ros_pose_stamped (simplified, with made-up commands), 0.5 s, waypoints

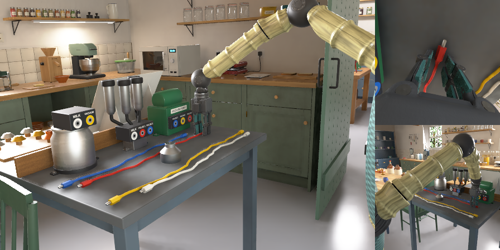R 893 -267 22, 0 1 -100, -100 3 0, 32. Camera 88 988 433, 56 -79 -25, -82 -57 -4
pose: {position: {x: 0.8933, y: -0.2666, z: 0.0216}, orientation: {x: -0.696, y: 0.718, z: 0.002, w: 0.002}}
gripper: {position: 0.0315}

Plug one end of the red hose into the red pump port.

pose: {position: {x: 0.8939, y: -0.2666, z: 0.0212}, orientation: {x: -0.696, y: 0.718, z: 0.002, w: 0.002}}
gripper: {position: 0.0000}
